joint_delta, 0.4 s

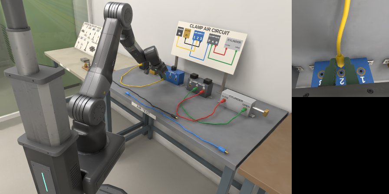R joints 5 44 84 -32 24 50, 699 -156 52, 49 -25 -84, 47 88 0, 15. Torso joints 400. Base. Camera -554 -466 603, 83 28 -48, 34 -94 4

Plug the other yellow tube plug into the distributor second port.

R510527443542522447486 B500500500
